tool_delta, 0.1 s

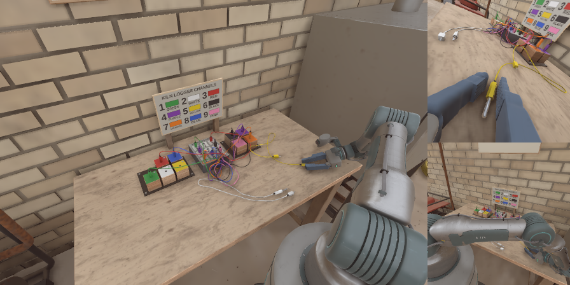R 437 740 718, -93 37 6, 2 -11 99, 22. Base. Camera 760, -2 64 77, 100 3 0

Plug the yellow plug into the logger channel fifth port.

R504501499
